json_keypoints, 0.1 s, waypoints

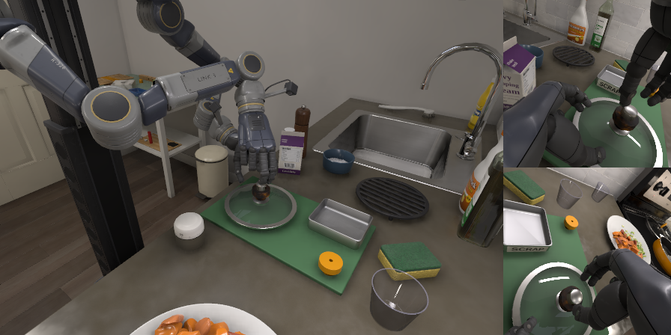R 517 89 114, 0 1 -100, 73 -68 0, 37, tips 15 21 124, 24 73 125, 6 72 125, -10 40 66, -21 39 60. L 466 141 59, 56 -55 -62, -73 -68 -7, 65, tips 15 -7 124, 24 -87 125, 6 -87 125, -10 -40 66, -21 -39 60. Base. Camera 806 -384 461, -48 71 -52, 82 57 2
{"right": {"points": [516.3, 88.6, 233.9, 495.9, 108.6, 114.0, 537.3, 69.9, 113.9], "thumb": [15.1, 21.1, 124.2], "index": [23.6, 73.1, 125.2], "middle": [6.0, 72.5, 125.0], "ring": [-10.0, 40.3, 66.3], "little": [-21.5, 39.1, 59.9]}, "left": {"points": [398.4, 206.9, 133.2, 435.0, 112.4, 56.1, 497.2, 169.7, 62.1], "thumb": [15.2, -6.9, 124.3], "index": [23.8, -86.5, 125.3], "middle": [6.0, -86.9, 125.1], "ring": [-9.7, -40.3, 66.2], "little": [-21.3, -38.8, 59.6]}, "base": [0.0, 0.0, 0.000]}

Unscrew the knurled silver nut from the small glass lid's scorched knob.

{"right": {"points": [517.5, 90.3, 231.2, 497.1, 110.4, 111.2, 538.5, 71.6, 111.1], "thumb": [15.2, 21.7, 123.8], "index": [23.6, 73.3, 125.2], "middle": [6.0, 72.1, 124.7], "ring": [-10.1, 40.5, 65.4], "little": [-20.7, 39.1, 59.7]}, "left": {"points": [399.0, 206.9, 129.0, 435.8, 112.8, 51.8, 497.6, 169.8, 57.7], "thumb": [15.3, -6.7, 124.3], "index": [23.8, -87.0, 125.3], "middle": [6.0, -86.0, 125.3], "ring": [-9.7, -40.3, 65.8], "little": [-20.8, -38.7, 59.5]}, "base": [0.3, 0.1, 0.000]}
